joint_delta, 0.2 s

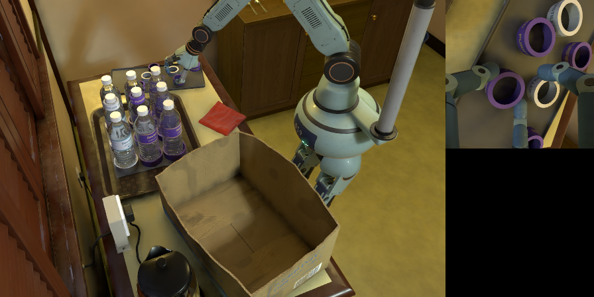R joints 38 29 108 6 8 58, 472 -373 37, 39 -33 -86, -24 -94 25, 50, tips 0 -35 146, 26 16 146, -29 18 146. Torso joints 316. Base. Camera 847 907 1021, -28 -62 -73, -91 41 0

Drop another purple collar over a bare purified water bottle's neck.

R500500500500500500496t500503499i500500500m502497499 B500500500
